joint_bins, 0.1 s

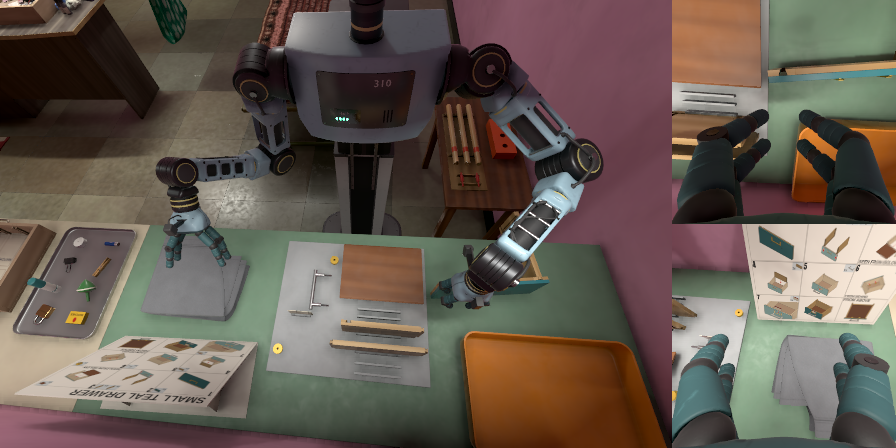R joints -5 2 40 133 31 -97 59, 411 -400 260, 64 5 -77, 9 -100 0, 112, tips 19 -66 131, 19 66 131, -19 66 131, -19 -66 131. L joints 42 53 -54 105 64 -92 -45, 447 253 184, 0 -1 -100, -5 100 -1, 30, tips 19 23 131, 19 -23 131, -19 -23 131, -19 23 131. Torso joints 821. Base. Camera 660 11 947, -47 -9 -88, -8 99 -6

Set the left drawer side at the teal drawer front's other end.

128 128 128 128 128 128 128 255 128 128 128 128 128 128 128 128 128 128 128 128 133 121 124 123 128 127 105 69 128 128 128 128 128 128 128 128 128 128 128 128 128 128 128 128
